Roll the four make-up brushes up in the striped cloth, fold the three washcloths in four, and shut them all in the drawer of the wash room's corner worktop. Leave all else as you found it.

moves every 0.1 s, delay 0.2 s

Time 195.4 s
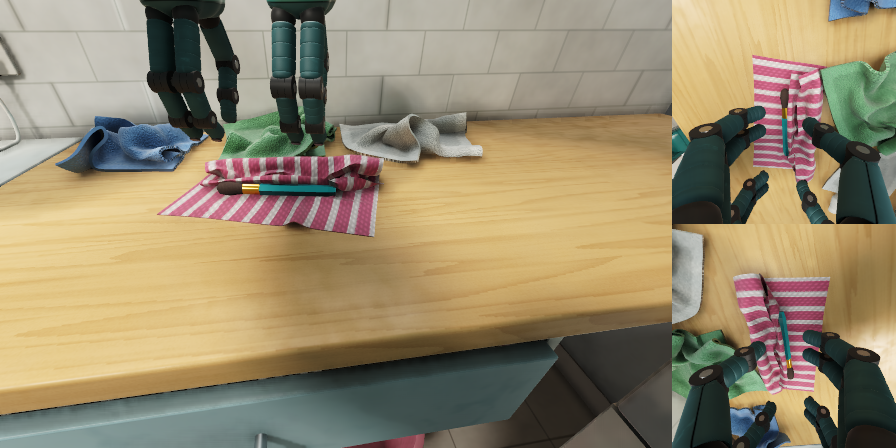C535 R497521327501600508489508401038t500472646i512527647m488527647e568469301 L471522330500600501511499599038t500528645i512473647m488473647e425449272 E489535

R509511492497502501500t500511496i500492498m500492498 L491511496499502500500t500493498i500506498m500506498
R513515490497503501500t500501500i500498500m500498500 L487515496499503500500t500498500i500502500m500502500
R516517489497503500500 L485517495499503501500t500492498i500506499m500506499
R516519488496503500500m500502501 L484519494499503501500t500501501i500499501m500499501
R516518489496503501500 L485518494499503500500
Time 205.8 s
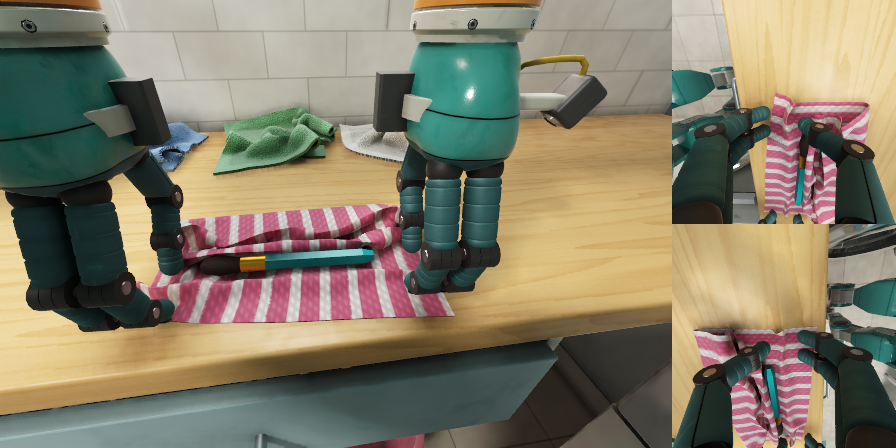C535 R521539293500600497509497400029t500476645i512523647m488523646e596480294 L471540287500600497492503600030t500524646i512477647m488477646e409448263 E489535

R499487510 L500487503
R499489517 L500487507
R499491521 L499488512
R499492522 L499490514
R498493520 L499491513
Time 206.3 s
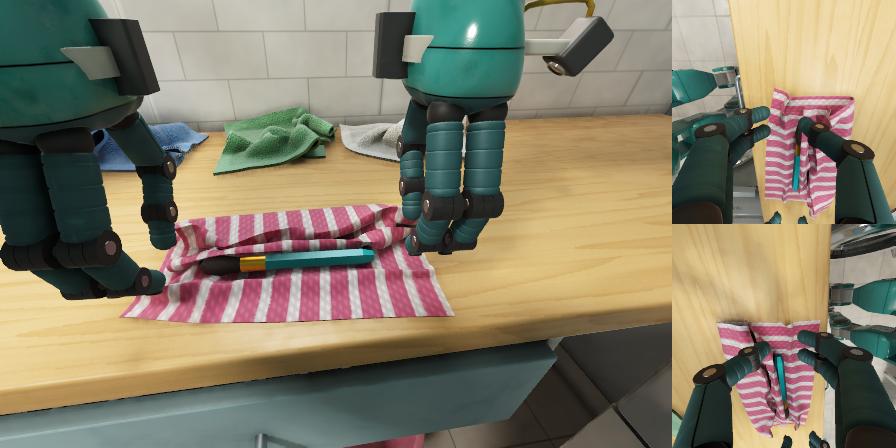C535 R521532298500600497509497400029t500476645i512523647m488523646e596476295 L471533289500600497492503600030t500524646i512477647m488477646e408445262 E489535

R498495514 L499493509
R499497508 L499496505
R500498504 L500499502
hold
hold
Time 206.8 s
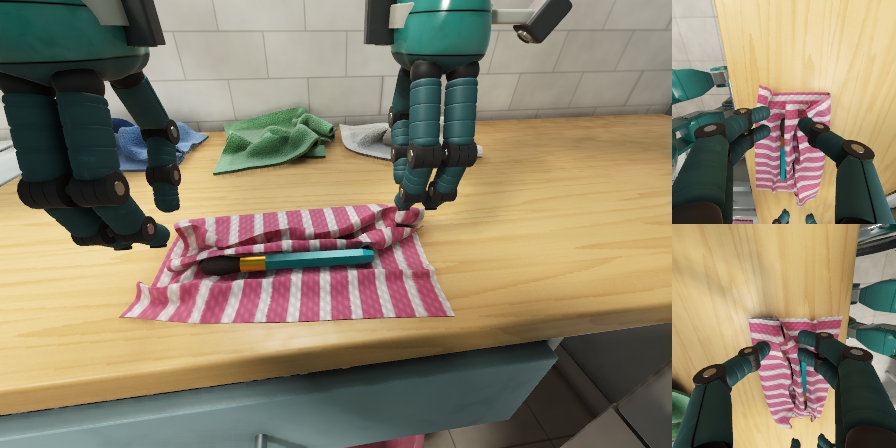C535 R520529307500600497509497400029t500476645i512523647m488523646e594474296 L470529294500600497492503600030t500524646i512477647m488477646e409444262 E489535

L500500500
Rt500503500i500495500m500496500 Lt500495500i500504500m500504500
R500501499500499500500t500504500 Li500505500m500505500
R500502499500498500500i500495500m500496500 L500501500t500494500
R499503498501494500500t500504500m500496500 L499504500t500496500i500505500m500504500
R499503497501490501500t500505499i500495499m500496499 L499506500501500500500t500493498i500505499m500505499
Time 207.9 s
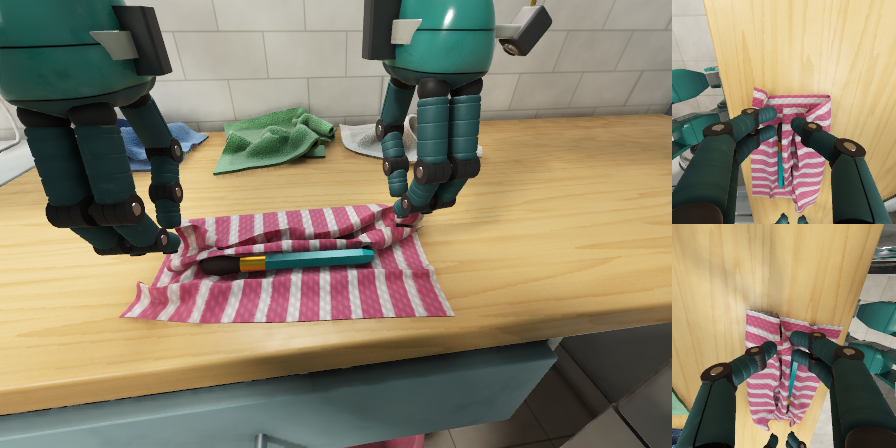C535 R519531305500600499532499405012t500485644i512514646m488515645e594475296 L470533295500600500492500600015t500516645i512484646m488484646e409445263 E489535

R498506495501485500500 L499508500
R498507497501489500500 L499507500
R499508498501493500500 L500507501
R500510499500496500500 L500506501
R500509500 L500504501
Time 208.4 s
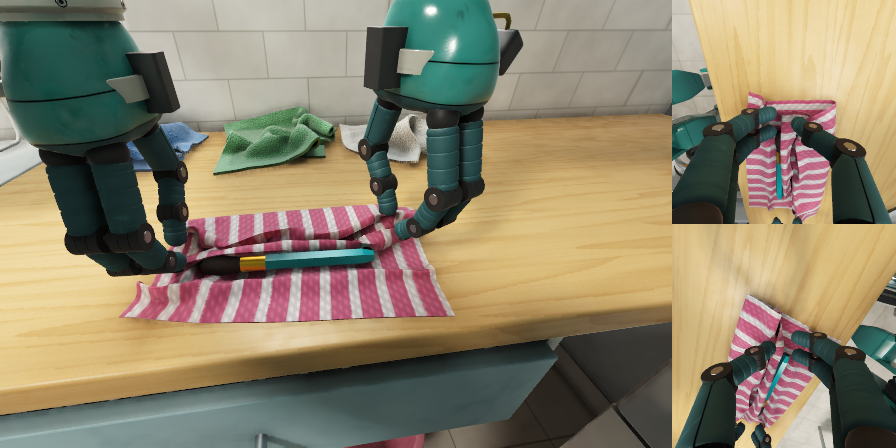C535 R518535302499600502555502417017t500482645i512516646m488516647e594476296 L469538295500600500492500600016t500517646i512484646m488484646e409448264 E489535

R500508501 L500504501
R500507501 L500504501
R500506501
R500504501 L500501500
R500503501 L500501500
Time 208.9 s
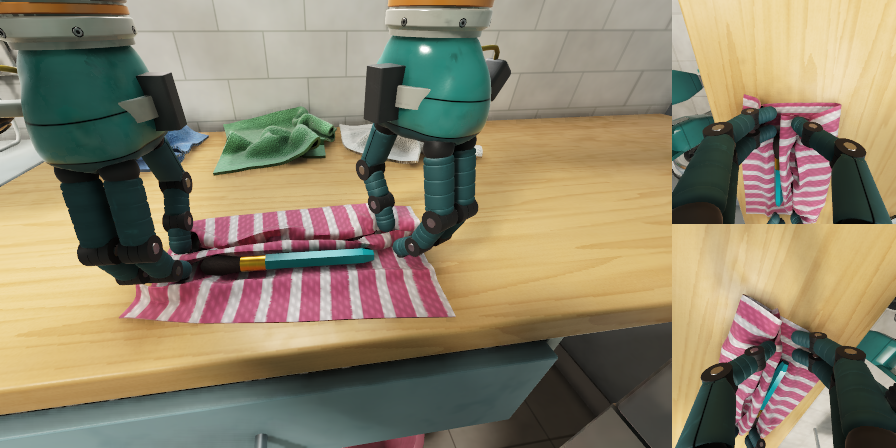C535 R518539302499600502557502418017t500482645i512516646m488516647e594478295 L469540296500600500492500600016t500517646i512484646m488484646e409450264 E489535

hold
hold
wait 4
R499501501t500502500i500498500m500497500 L500500501t500497500i500502500m500502500
Rt500505500i500496500m500495500 L500501502t500495500i500505500m500504500
R498501502i500496500m500495500 L500501503t500495500m500504500
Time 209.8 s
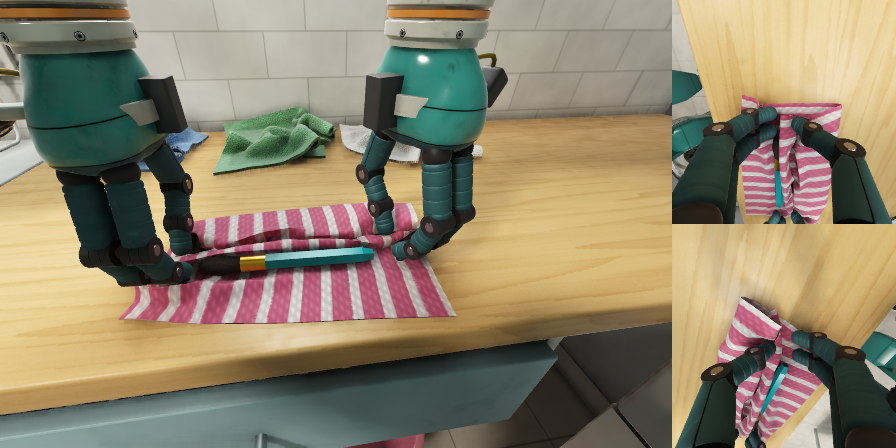C535 R518540303499600502557502418017t500483645i512516646m488516647e594479295 L469541296500600500492500600016t500517646i512484646m488484646e409450264 E489535

Rt500505500i500496500m500495500 Lt500495500i500505500m500505500
R499500502t500505500i500496500m500495500 L500500502t500495500i500505500m500505500
R499500502t500505500i500496500m500495500 L500500502t500495500i500505500m500505500
Rt500505500i500496500m500494500 Lt500495500i500505500m500505500
Rt500505500i500495500m500494500 Lt500495500i500505500m500505500
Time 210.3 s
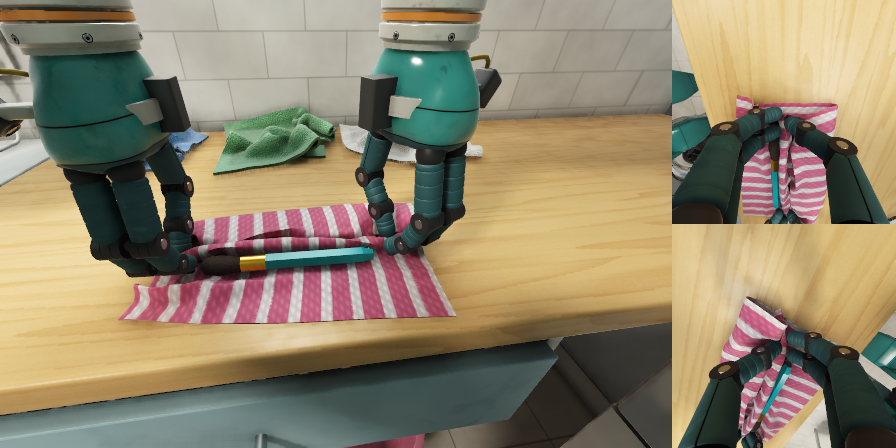C535 R518541304499600502557502418003t500490645i512511646m488509647e593479295 L469541297500600500492500600002t500509646i512491647m488491647e410451265 E489535

Rt500505500i500495500m500494500 Lt500495500i500505500m500505500
R500498500t500505500i500495500m500494499 L500498500t500494499i500506499m500506499
R500496500i500495500m500495499 L500496500t500496499i500503499m500503499
R500493500t500503499i500497500m500496498 L500493500t500486493i500511495m500511495
R500491500t500512494i500492496m500488495 L500491500t500477487i500518491m500518491
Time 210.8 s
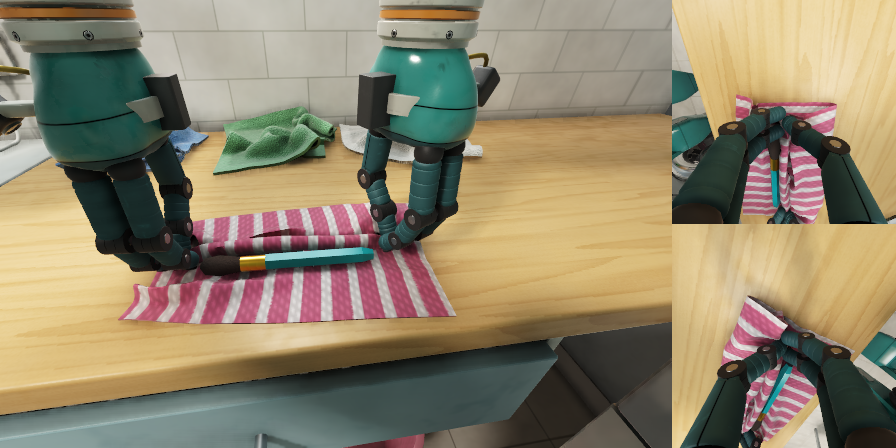C535 R517540304499600502557502418000t500494647i512505647m488505648e593479296 L469540297500600500492500600000t500506647i512494648m488494648e410450265 E489535

R500491500t500522488i500485492m500480490 L500491500t500471481i500523487m500523487
R500492500t500528482i500480488m500475486 L500491500
R500493500i500481489 L500492500t500474483i500519489
R500495500 L500495500m500523488
R500497500t500518487i500484491m500486492
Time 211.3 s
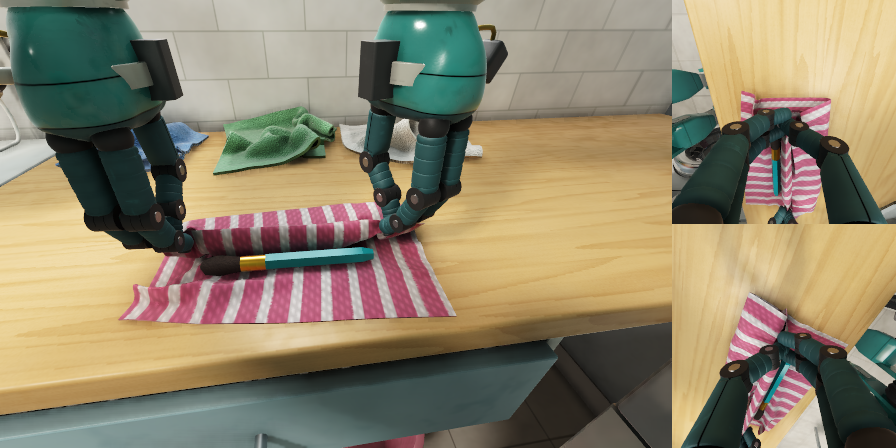C535 R517536304499600502557502418000t500500644i512501645m488501647e593477296 L469536297500600501492500600000t500503645i512500645m488494647e409448264 E489535

Ri500484491
hold
Rt500491503i500504502m500511503 Li500513492
hold
Rm500510503
hold
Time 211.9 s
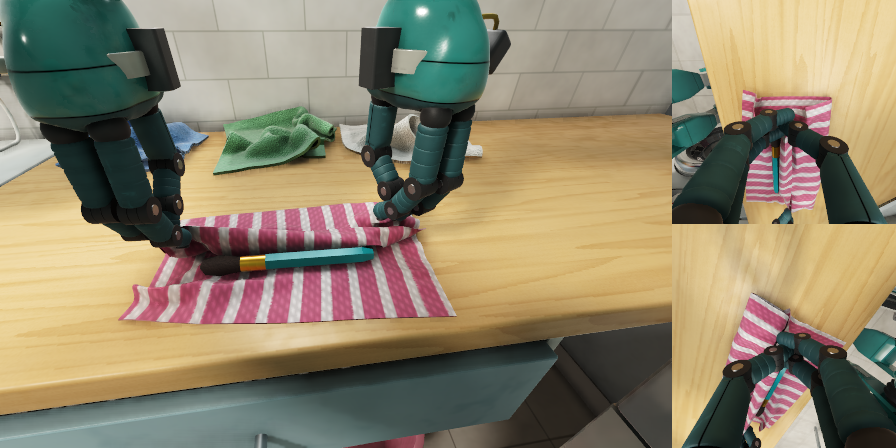C535 R517535304499600502557502418000t500503642i512500645m488493643e593476296 L469535297500600500492500600000t500502645i512503644m488494647e409447264 E489535

Rt500495502i500501500m500507503
hold
Rt500493502i500502501m500509503
L500499500
hold
Rt500494502i500502501m500509504
hold
Rt500494502
hold
Rt500494502
Rt500493501i500504501m500511504
R500499500t500487502i500509502m500517505
R500499500500501500500t500478503i500518502m500524505 L500498501e502495500
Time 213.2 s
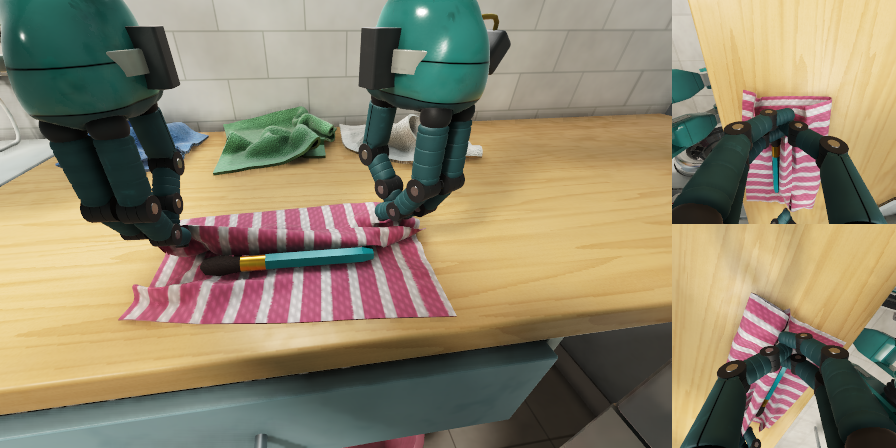C535 R517535304499600502557502418000t500500641i512502646m488496643e593476296 L469535297500600500492500600000t500502645i512503644m488494647e409447263 E489535

R500498501500504500500t500474504i500521503m500528506 L500495501
R500497501500506500500i500515501m500529507 L500491502
R499495501500509500500t500490501i500507500m500514502 L500488503
R499495502499511500500i500501499m500505500 L499487505
R499494502499512500500t500501501m500500499 L499488506
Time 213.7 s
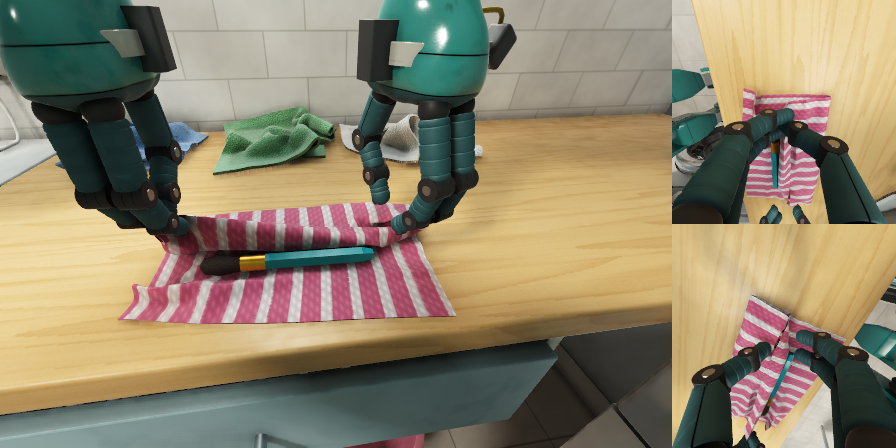C535 R517533304499600502551502414029t500476644i512522648m488521648e593475296 L469532298500600500491500600000t500502645i512503644m488494647e409445263 E489535

R500494502499512500500 L500488507
R500494502499512500500t500502501i500499500m500499500 L500487508
R500495502500511499500m500499500 L499488507
R499496502500508499500 L499491506
R499497501500506500500t500501500m500499500 L500493505
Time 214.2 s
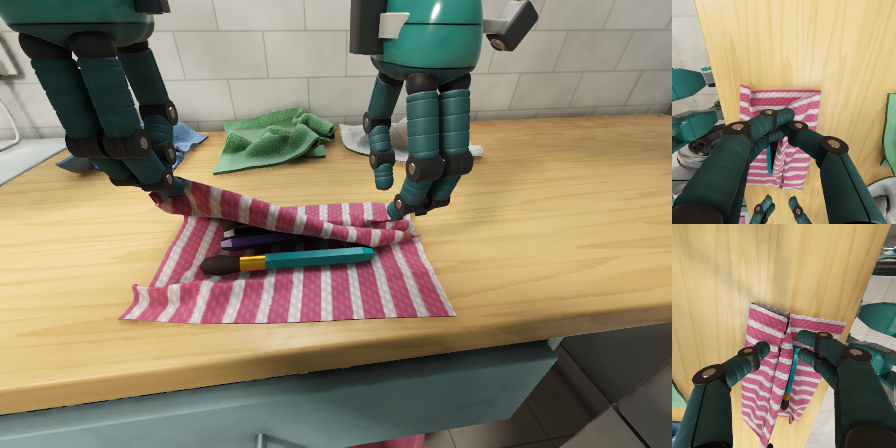C535 R517530305500600500530501405029t500476645i512522647m488523647e592474296 L469525302500600500492500600000t500502645i512503644m488494647e410442262 E489535

R500498501500504500500t500501500m500499500 L500496503
L500498502
Rt500501500i500499499m500499499
L500500500501500500500
Rm500499500
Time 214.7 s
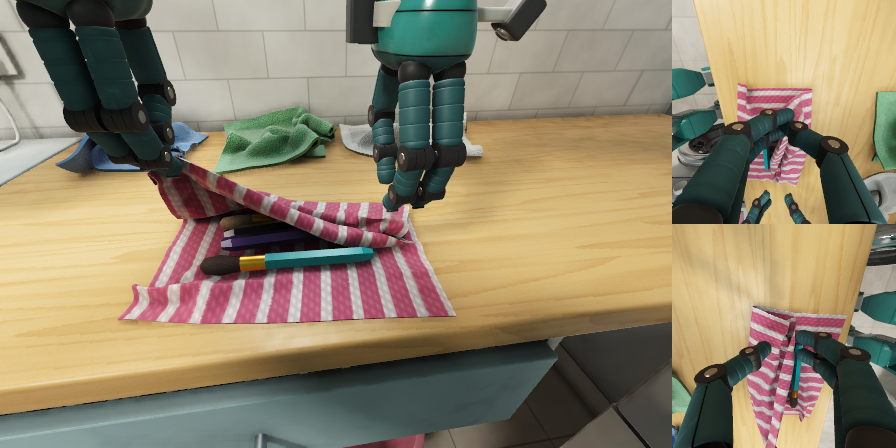C535 R517529306500600500522500403027t500477645i512522647m488522647e591474297 L469522304500600500491500600000t500502645i512503644m488494647e410441262 E489535

hold
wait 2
L500499501
R499499500 L500498502
R498499501 L500497504
R497498501500499500500 L500496506
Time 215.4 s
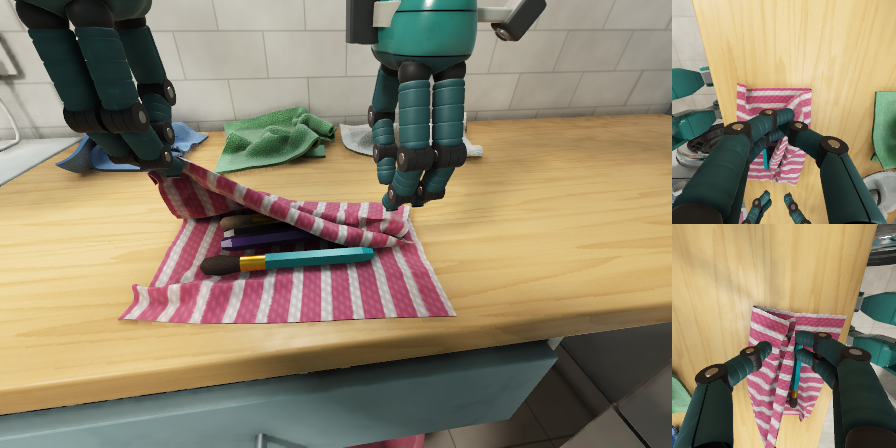C535 R517529306500600500523500403025t500478645i512520646m488521647e591474297 L469522303500600501491499600000t500502645i512503644m488494647e410441262 E489535

R495498501500498500500 L499494509
R494497502500497500500 L499492512
R493497502500497500500 L499491513
R493497501500497500500 L499492512
R495497501 L499493510
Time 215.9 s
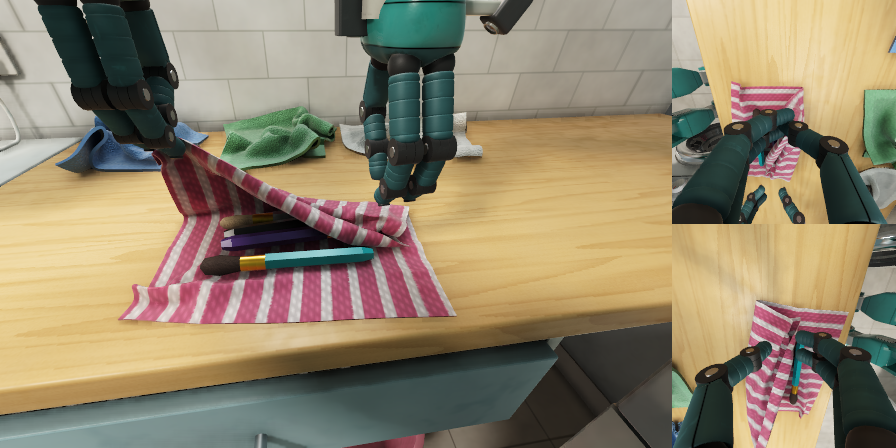C535 R515528307500600501525500403025t500478645i512520646m488521647e589473297 L468519308500600501491499600000t500502645i512503644m488494647e411441263 E489535

R496497501500498500500 L499495508
L500497505
L500498502
L500499501
hold
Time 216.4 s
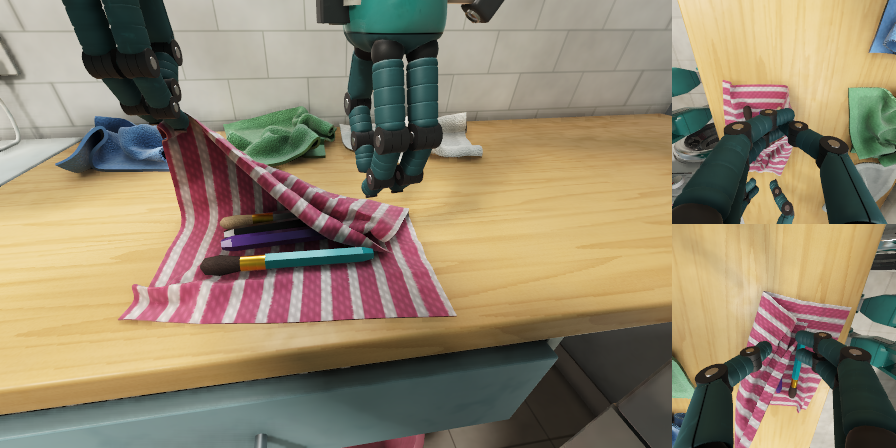C535 R512526307500600500529500404025t500478645i512520646m488521647e587472298 L468516313500600501492499600000t500502645i512503644m488494647e413441264 E489535

hold
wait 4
R499500500500501500500t500504501i500496501m500496500
R497501499500503500500
R495501498501506500500t500502499i500498499m500497499
R493502497501510500500t500511496i500492497m500491497
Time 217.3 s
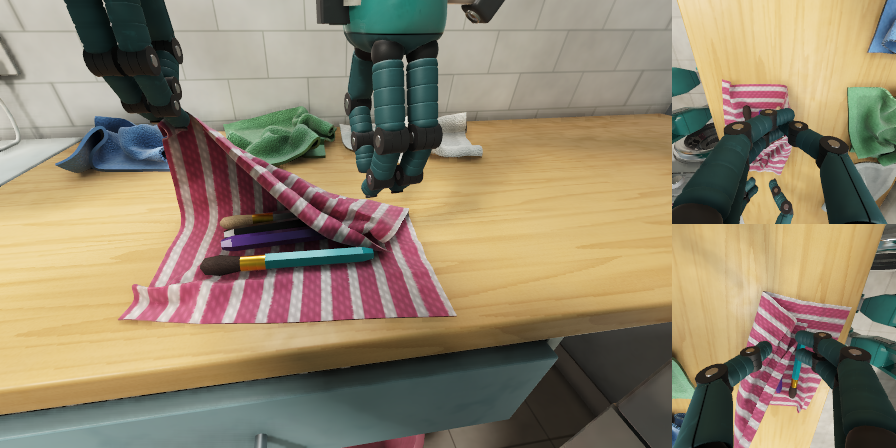C535 R512527307500600500529500404025t500478645i512520646m488520647e586473298 L468516313500600501491499600000t500502645i512503644m488494647e413441264 E489535

R490503495502513501500t500501500i500499500m500499500
R488504494502515501500
R488504494502516500500
R488503494502517500500
R488504494502515500500
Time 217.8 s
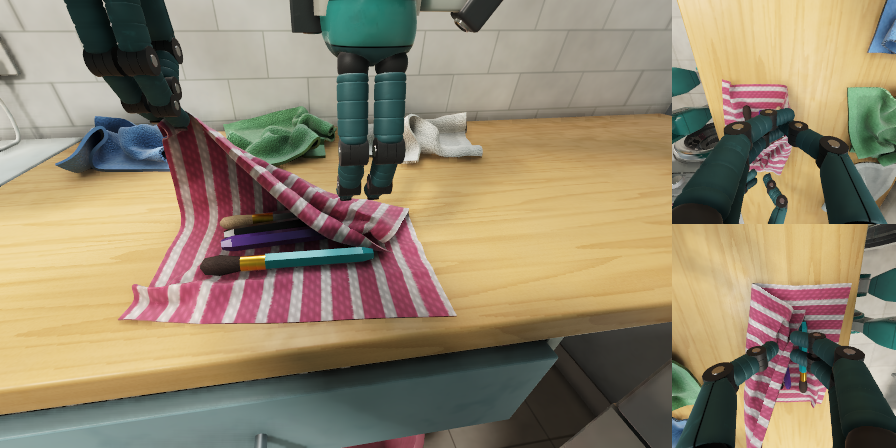C535 R508528305500600503509503400014t500484645i512515646m488515646e583474299 L468516313500600501491499600000t500502645i512503644m488494647e413441264 E489535

R490505495502513500500
R493507497502509500500
R496508498501506500500
R498510499
R500511500
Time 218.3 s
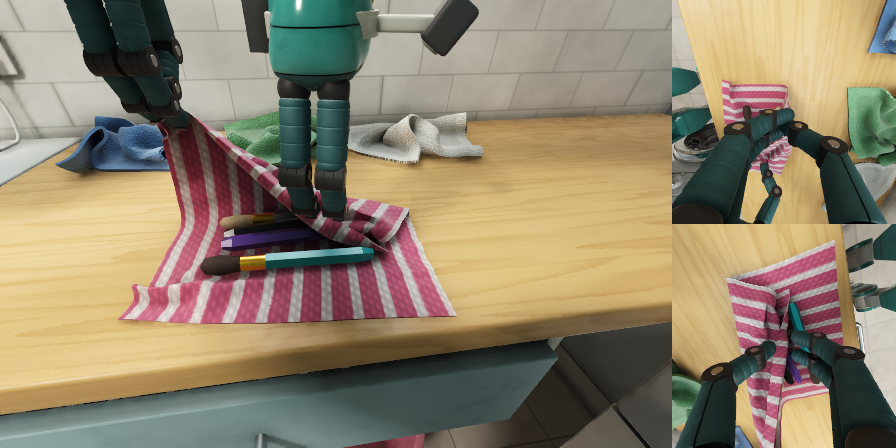C535 R502530302501600507483507402016t500483646i512516647m488516647e576476300 L468516313500600501491499600000t500502645i512503644m488494647e413441264 E489535

R500510501
R500507502
R500506502
R500505502
R500503501
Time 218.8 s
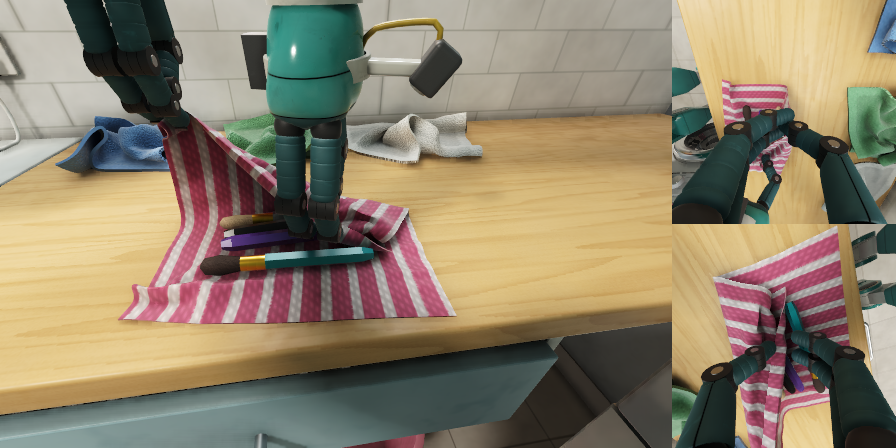C535 R501536302501600507481507402016t500483646i512516647m488516647e576479299 L468516313500600501491499600000t500502645i512503644m488494647e413441264 E489535

hold
hold
R500500501t500504500i500496500m500496500
R500500502t500505500i500495500m500495500
R501500502t500505500i500495500m500495500
R501500502t500505500i500495500m500495500
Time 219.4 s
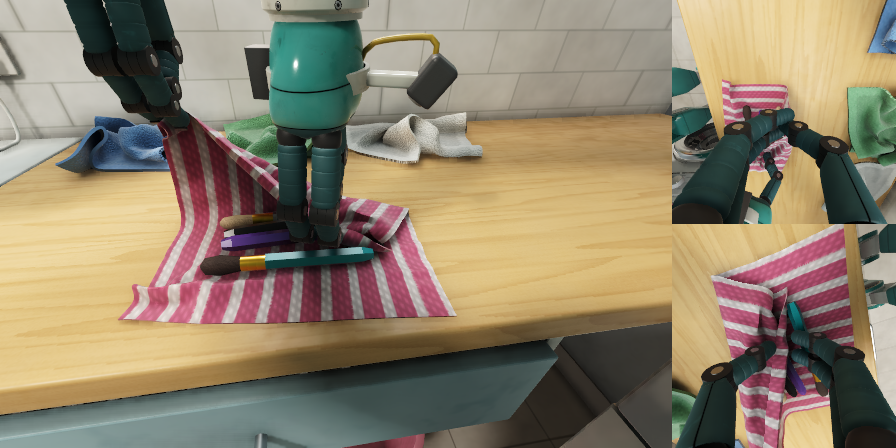C535 R501537303501600507481507402015t500483646i512516647m488515647e576480299 L468516313500600501491499600000t500502645i512503644m488494647e413441264 E489535

R500500502t500505500i500495500m500495500
R500500502t500505500i500495500m500495500
Rt500505500i500494500m500495500
Rt500505500i500494500m500495500
Rt500505500i500494500m500494500
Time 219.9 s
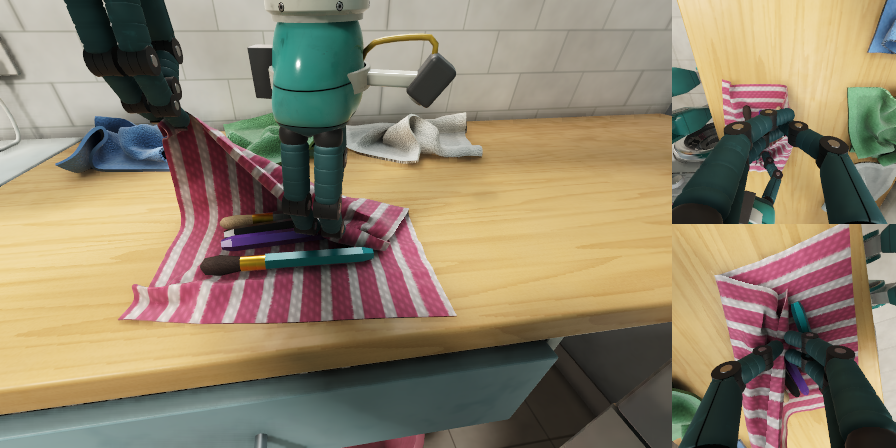C535 R502537304501600507481507402000t500491646i512508647m488508647e576479299 L468516313500600501491499600000t500502645i512503644m488494647e413441264 E489535

R500499500t500502499i500498499m500498499
R500497500t500512494i500490495m500489495
R500495500t500522488i500483491m500482491e500493501
R500493500t500527483i500479488m500477487
R501491501m500481489
